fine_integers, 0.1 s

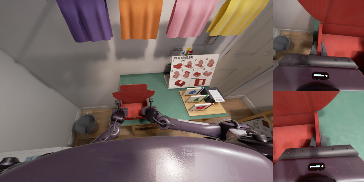R 428 -122 877, 62 -1 -79, -1 -100 0, 9. L 434 89 879, 63 -1 -78, -1 -100 0, 9. Base. Head -5 56. Camera 125 -7 1586, 55 -5 -83, -9 -100 0
42832,-12156,87739,29654,-198,10213,935,43357,8856,87899,29589,-130,10470,930,0,0,0,-855,9773

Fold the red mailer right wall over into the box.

43294,-12215,87725,29675,-159,10256,752,43716,8833,87885,29587,-39,10476,700,8,9,7,-848,9772
